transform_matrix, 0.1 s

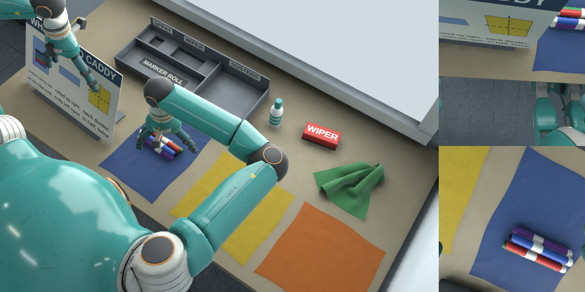R 383 26 152, 0 -1 -100, -47 88 -1, 126, tips 0 -76 145, 12 74 147, -12 74 147. L 336 284 311, -1 0 -100, 2 -100 0, 126, tips 0 75 146, 12 -74 147, -12 -74 147. Base. Camera -110 -471 1264, 44 29 -85, 59 -81 3
right matrix: -0.885 -0.466 0.003 0.383 -0.466 0.885 -0.010 0.026 0.002 -0.010 -1.000 0.152; gripper: 0.126; thumb: 0.000 -0.076 0.145; index: 0.012 0.074 0.147; middle: -0.012 0.074 0.147
left matrix: 1.000 0.021 -0.007 0.336 0.021 -1.000 0.003 0.284 -0.007 -0.003 -1.000 0.311; gripper: 0.126; thumb: 0.000 0.075 0.146; index: 0.012 -0.074 0.147; middle: -0.012 -0.074 0.147
base: 0.000 0.000 0.000

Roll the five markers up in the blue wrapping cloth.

right matrix: -0.885 -0.466 0.000 0.385 -0.466 0.885 -0.010 0.025 0.005 -0.009 -1.000 0.151; index: 0.012 0.075 0.147
left matrix: 1.000 0.021 -0.009 0.339 0.021 -1.000 0.003 0.283 -0.009 -0.003 -1.000 0.311; index: 0.012 -0.074 0.146; middle: -0.012 -0.073 0.147
base: -0.016 0.010 -0.024
